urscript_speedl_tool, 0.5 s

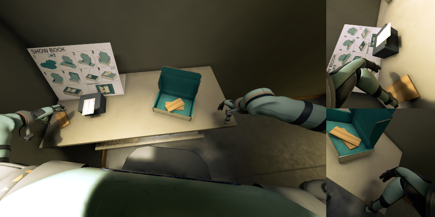R 292 492 229, -1 97 -26, 2 26 97, 73, tips 13 -4 104, 18 82 106, 3 82 105. L -573 523 241, -28 94 20, -52 2 -86, 81, tips 13 8 104, 18 -85 105, 3 -87 106. Base. Head 6 56. Camera 603, -1 88 48, 100 1 0

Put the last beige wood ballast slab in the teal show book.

speedl(in_tool([0.000, 0.000, 0.001, 0.00, 0.00, 0.00]), a=5) # right
rq_move(25) # right
set_thumb([0.000, 0.000, 0.000]) # right
set_index([0.000, 0.000, 0.000]) # right
set_middle([0.000, 0.000, 0.000]) # right
speedl(in_tool([0.018, 0.024, 0.119, -0.01, 0.00, -0.01]), a=5) # left
rq_move(0) # left
set_thumb([0.000, 0.000, 0.000]) # left
set_index([0.000, 0.000, 0.000]) # left
set_middle([0.000, 0.000, 0.000]) # left
set_base([0.000, 0.000, 0.000])
set_head([0.00, 0.00])
